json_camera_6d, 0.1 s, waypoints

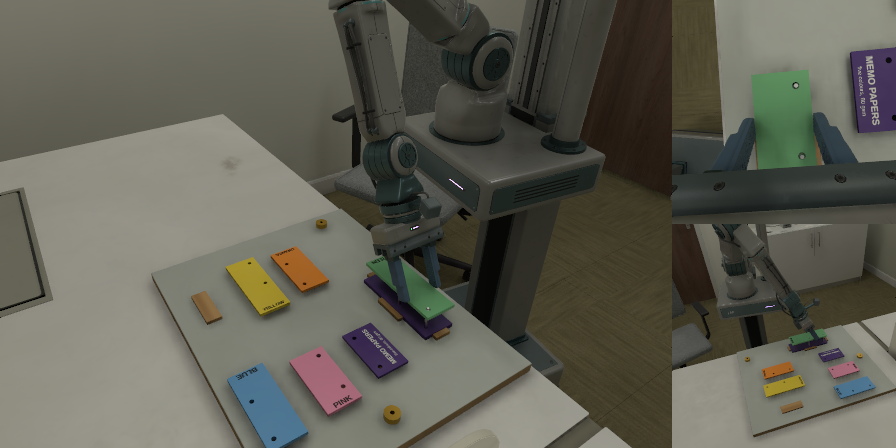R 140 106 868, 24 95 18, -85 30 -44, 57. Base. Camera 645, 0 -83 -55
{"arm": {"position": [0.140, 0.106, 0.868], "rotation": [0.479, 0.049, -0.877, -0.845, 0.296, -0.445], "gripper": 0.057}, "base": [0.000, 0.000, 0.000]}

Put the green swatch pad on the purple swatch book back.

{"arm": {"position": [0.140, 0.111, 0.871], "rotation": [0.484, 0.049, -0.874, -0.844, 0.291, -0.451], "gripper": 0.049}, "base": [0.000, 0.000, 0.000]}
